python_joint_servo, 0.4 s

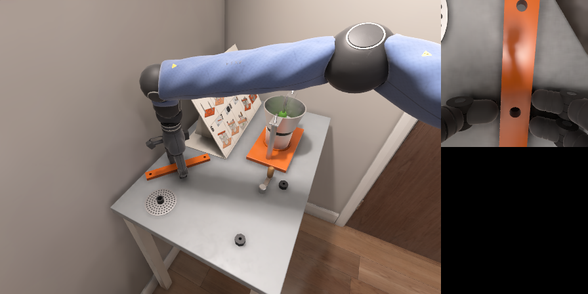R joints 97 -3 -119 45 -72 24 154, 994 63 2, 1 0 -100, 97 -24 1, 32, tips 0 -28 159, 15 26 160, -15 27 160. Torso joints 561. Base. Camera 453 280 618, 59 -44 -68, -60 -80 -1
arm.servo_j([1.686, -0.056, -2.074, 0.784, -1.265, 0.424, 2.691])
arm.gripper.move(0.032)
arm.move_thumb(0.000, -0.028, 0.159)
arm.move_index(0.015, 0.026, 0.160)
arm.move_middle(-0.015, 0.027, 0.160)
torso.move(0.561)
base.move(0.000, 0.000, 0.000)

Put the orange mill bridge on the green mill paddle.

arm.servo_j([1.686, -0.057, -2.074, 0.783, -1.264, 0.424, 2.691])
arm.gripper.move(0.011)
arm.move_thumb(0.000, -0.022, 0.157)
arm.move_index(0.015, 0.019, 0.158)
arm.move_middle(-0.015, 0.019, 0.159)
